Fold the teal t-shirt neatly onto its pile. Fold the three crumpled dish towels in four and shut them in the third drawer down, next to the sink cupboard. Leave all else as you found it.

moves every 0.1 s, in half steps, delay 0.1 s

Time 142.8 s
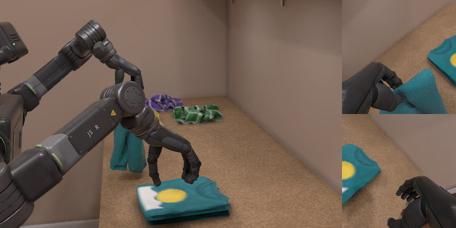C516 R498601474500600500593500538052t515513624i521580625m504580625r487581622l473583610e429578407 L463580578498600499402498479004t513461623i521443625m504442626r487447623l472446609e410552644

L518540508498500511500
L550536514498500511500
L570532517498500511500
L575532517497500510500e527522488
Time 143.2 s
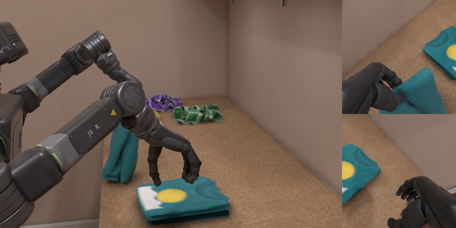C516 R498601474500600500593500538052t515513624i521580625m504580625r487581622l473583610e429578407 L465589579490599498403489479004t513461623i521443625m504442626r487448622l472446609e412557644

L568534518497500510500l500501500e525518487
L559534517498500507500
L550532514498500505500
L545534511498500507500
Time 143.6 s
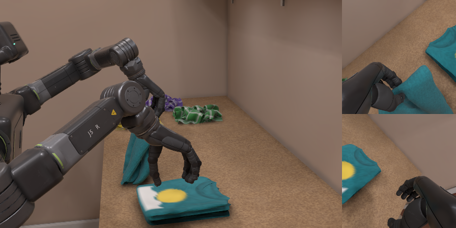C516 R498601474500600500593500538052t515513624i521580625m504580625r487581622l473583610e428578407 L479596582482598496404482479004t513462623i521443625m504442626r487448622l472447609e419561641

L540534511498500507500
L538534510499500504500
L536532510499500503500
L533532509498498505500
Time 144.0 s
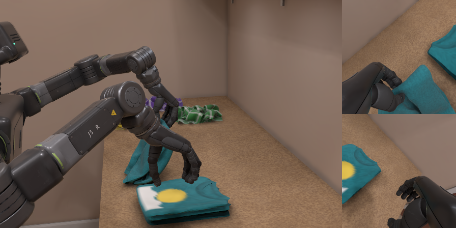C516 R498601474500600500593500538052t515513624i521580625m504580625r487581622l473583610e428578407 L490605584476597495405476480004t513462623i521443625m504442625r487448622l472447609e423566638

L531532508498498505500
L529532509499500504500
L524528508
L515516505499500503500
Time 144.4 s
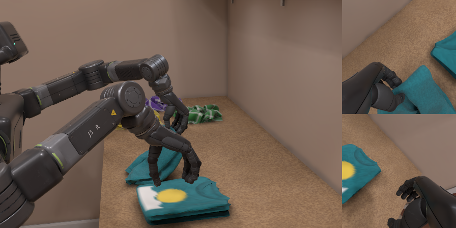C516 R498601474500600500593500538052t515513624i521580625m504580625r487581622l473583610e428578407 L497613585472596494406472480004t513462623i521443625m504442625r487448622l472447609e427570635

hold
L496498501499500498500
hold
hold
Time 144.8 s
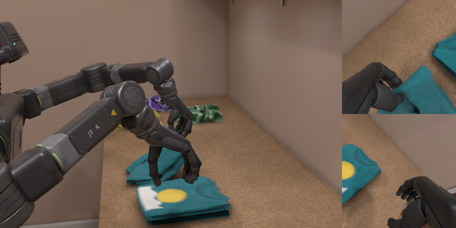C516 R498601474500600500593500538052t515513624i521580625m504580625r487581622l473583610e428578407 L499615586471595494407470480004t513462623i521443625m504442625r487448622l472447609e428572634

hold
hold
L512514504501500502500
L526532507499500504500e520510478
L531542508498500507500
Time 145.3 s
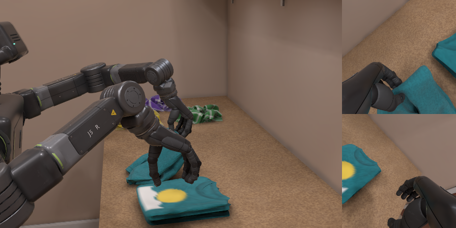C516 R498601474500600500593500538052t515513624i521580625m504580625r487581622l473583610e428578407 L500615586472596494406471480004t513462623i521443625m504442625r487448622l472447609e429572633

L529540509498500505500
L524544508499500504500
L524542506499500504500
L521542505
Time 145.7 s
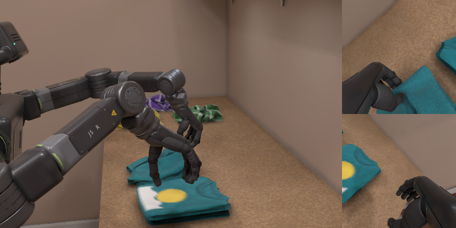C516 R498601474500600500593500538052t515513624i521580625m504580625r487581622l473583610e428578407 L507626588466594493408466480004t513462623i521443625m504442625r487448622l472447609e433577629

L519544506499500503500
L517546506
L515544505
L508526504t504486495i500509497m500506498r500500499l500498500
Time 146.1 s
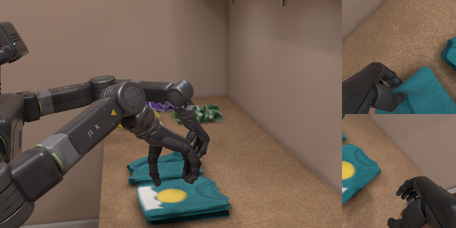C516 R498601474500600500593500538052t515513624i521580625m504580625r487581622l473583610e428578407 L511635589464593492409463481004t513462623i521443625m504442625r487448622l472447609e436583624

L503508503t503496499i500502499m500501499r500495499l500494500
L503498501501500496500t502504501i500497500m500498500r500493499l500492500
L503498501r500493500
L503498503501500496500t502507501i500495500m500495500r500493500l500493500
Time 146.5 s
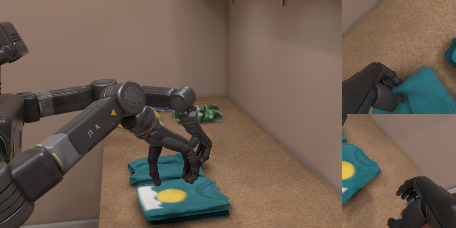C516 R498601474500600500593500538052t515513624i521580625m504580625r487581622l473583610e428578407 L514640589465593492409464481008t514464624i521441626m504441626r487443621l472442609e437585623

L503498503501500496500t501504500i500498500m500498500r500497500l500496500
L503498503501498496500t501508500i500494500m500495500r500494500l500493500
L503496501501498496500t500502500i500499500m500499500r500498500l500498500
L503496501501500496500t500505500i500494500m500494500r500494500l500494500
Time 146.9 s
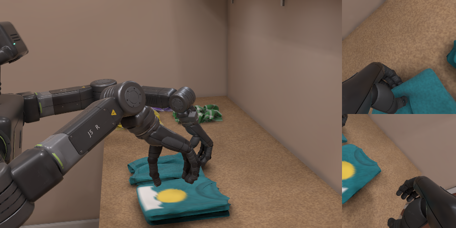C516 R498601474500600500593500538052t515513624i521580625m504580625r487581622l473583610e428578407 L515640589468594493408467480019t515471625i521437625m504436626r487437621l472435609e437585624

L503496503502500495500t500500499i500498500m500498500r500498500l500498500
L503498503502500495500t500506500i500493500m500493500r500493500l500493500
L503498503501500496500t500501500i500499500m500499500r500498500l500498500
L501498504t500506500i500494500m500494500r500494500l500494500
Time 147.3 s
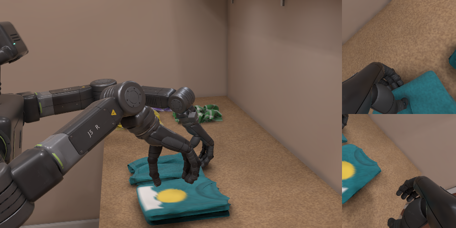C516 R498601474500600500593500538052t515513624i521580625m504580625r487581622l473583610e428578407 L516640589471596494407470480028t515475624i521432626m504431626r487431621l472429609e436585624

L504494505501502496500t500501500i500499500m500499500r500499500l500498500e500492500
L517476506502506489500t500507500i500493500m500494500r500494500l500493500
L528458511503510484500t500502500i500499500m500499500r500499500l500499500
L519452512503512484500t500506500i500494500m500494500r500494500l500494500
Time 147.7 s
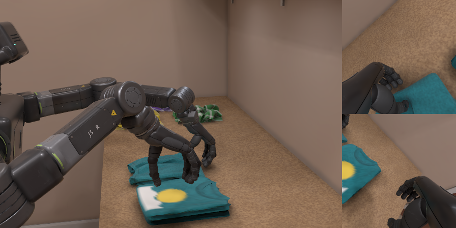C516 R498601474500600500593500538052t515513624i521580625m504580625r487581622l473583610e428578407 L519638590475597495405475481038t515479625i521427626m504427626r487427622l472424610e436583624

L505450515502512487500t500501500i500499500m500499500r500499500l500499500
L495452521501512491500t500506500i500494500m500494500r500494500l500494500
L489452528500512494500t500501500i500499500m500499500r500499500l500499500
L481454537500510494500t500504500i500496500m500496500r500496500l500496500
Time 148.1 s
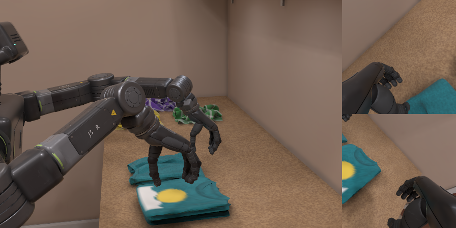C516 R498601474500600500593500538052t515513624i521580625m504580625r487581622l473583610e428578407 L522629593484599498402484489045t515483625i521423626m504423626r487423622l472420610e434580628

L474454546500510494500t500502500i500499500m500499500r500498500l500499500
L466458553499510496500t500503500i500497500m500497500r500497500l500498500e463482545
L457458558499512496500
L448458562501512496500t500502500r501498500l500498500
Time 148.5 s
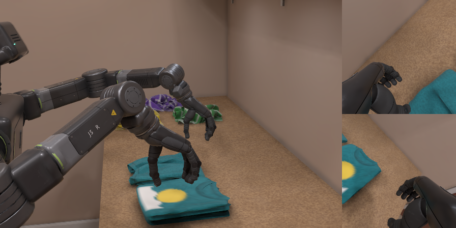C516 R498601474500600500593500538052t515513624i521580625m504580625r487581622l473583610e428578407 L517618603488599499401488498053t515487625i521419626m504419626r487418622l472416610e427576637

L442462562501510496500
L461474540r500499500
L484490514500502500500
hold
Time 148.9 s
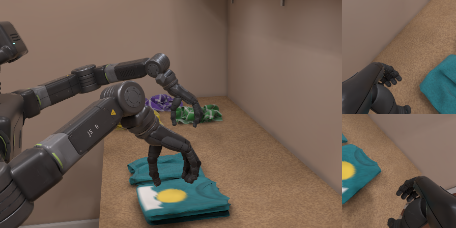C516 R498601474500600500593500538052t515513624i521580625m504580625r487581622l473583610e428578407 L508611614492600500400492504056t515489625i521418626m504418626r488417622l472414610e416575648

hold
hold
hold
R504496524 L499500498498500501500
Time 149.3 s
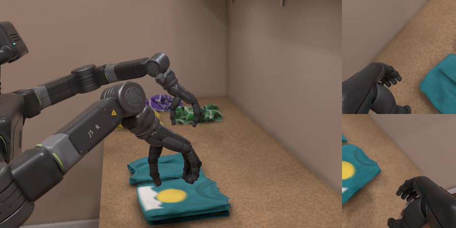C516 R498601474500600500593500538052t515513624i521580625m504580625r487581622l473583610e428578407 L507611614491600501400491505056t515489625i521418626m504418626r487416622l472414610e416575648

R513498548501500502500t500499500i500501500m500501500r500501500l500501500 L503502497496500501500i500499500m500499500
R518500561501498504500 L505504496494498502500
R517500564504498505500t500499500m500501500r500501500 L505504496495498504500
R516498567 L504504494497498503500
